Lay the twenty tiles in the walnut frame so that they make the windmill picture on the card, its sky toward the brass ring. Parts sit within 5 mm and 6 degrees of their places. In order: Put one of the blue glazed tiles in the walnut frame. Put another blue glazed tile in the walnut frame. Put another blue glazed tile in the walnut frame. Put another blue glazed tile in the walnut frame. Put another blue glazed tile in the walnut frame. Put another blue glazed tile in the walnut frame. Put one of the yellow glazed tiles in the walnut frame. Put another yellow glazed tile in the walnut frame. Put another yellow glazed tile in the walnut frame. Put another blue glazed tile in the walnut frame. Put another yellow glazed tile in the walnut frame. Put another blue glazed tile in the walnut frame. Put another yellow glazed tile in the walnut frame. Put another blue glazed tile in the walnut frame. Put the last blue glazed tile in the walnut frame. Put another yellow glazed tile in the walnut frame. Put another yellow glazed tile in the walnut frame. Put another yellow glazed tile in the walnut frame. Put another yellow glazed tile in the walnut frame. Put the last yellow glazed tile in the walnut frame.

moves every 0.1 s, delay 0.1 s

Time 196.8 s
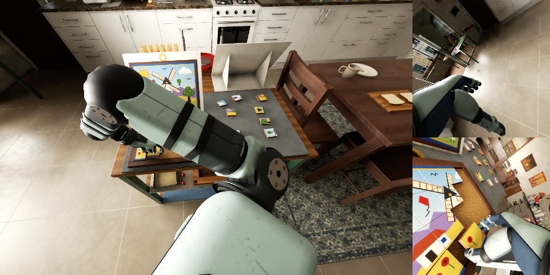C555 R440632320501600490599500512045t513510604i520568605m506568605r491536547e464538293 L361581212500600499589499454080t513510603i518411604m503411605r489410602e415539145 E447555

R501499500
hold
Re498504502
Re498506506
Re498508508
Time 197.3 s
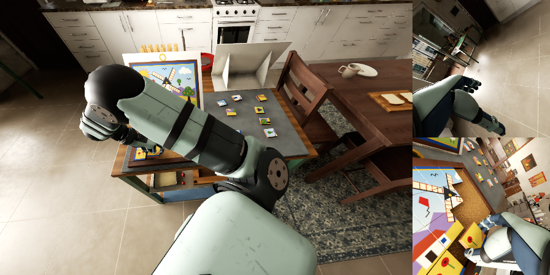C555 R440632320501600490599500512045t513510604i520568605m506568605r491536547e464538293 L361581213500600499589499454080t513510603i518411604m503411605r489410602e415539145 E447555

R502499500e496509507
Re496510507
Re496510506
R501500500500499500500e495513506
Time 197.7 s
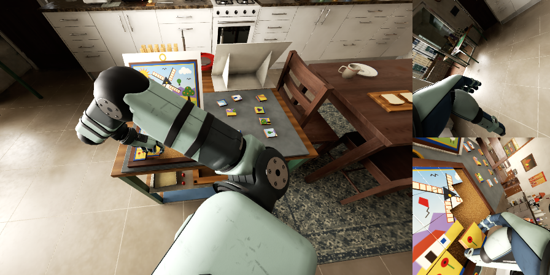C555 R440632320500600490599501512045t513510604i520568605m506568605r491536547e463540297 L361581212500600499589499454080t513510603i518411604m503411605r489410602e415539145 E447555

R502503500500499499500e494513503
R503510500500498498500
R503510502
R501506504501499500500
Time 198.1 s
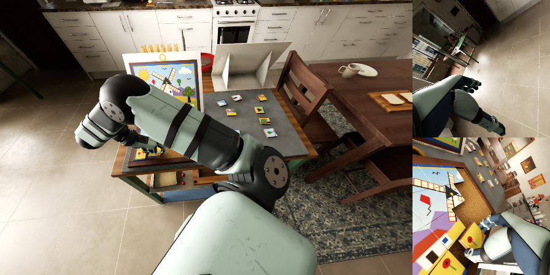C555 R441635320502599490599499514045t513510604i520568605m506568605r491536547e462545299 L361581212500600499589499454080t513510603i518411604m503411605r489410602e415539145 E447555

R501503503504500501500
R502505500509500501500t500512499i500494500m499493499
R501504500509500501500t500505500i500498500m500497500
Rt501500500i500501500m501500500
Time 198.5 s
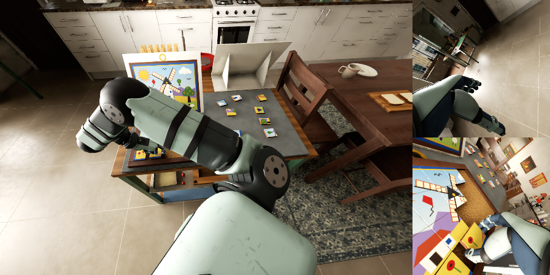C555 R440637321502600498599499514045t512510604i520568605m505568605r491536547e461546299 L361581213500600499589500454080t513510603i518411604m503411605r489410602e415539146 E447555

R501499501501501506500t501499500m501501500
R502496501499501515500i500501500
R498494499498501517500t501499500i500501500m500501500
R491494498498500512500t501498500i500502500m500502500
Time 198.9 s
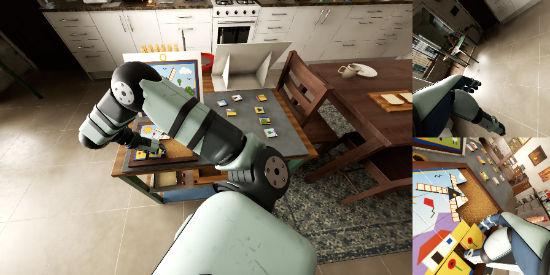C555 R440636321488599499599512512048t513508604i520569605m506569605r491536547e466543305 L361581213500600499589499454080t513510603i518411604m503411605r489410602e416539146 E447555

R488497497499500505500t500496500i500504500m500504500
R489499497500500502500
R494500499
Rt500499500
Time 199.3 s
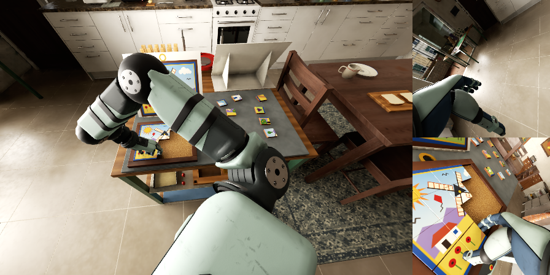C555 R435635320481598498597519512056t513505605i520574605m506574605r491536547e469541308 L361581212500600499589499454080t513510603i518411604m503411605r489410602e416539145 E447555

R501500501
R501500500
hold
Ri500498500m500498500
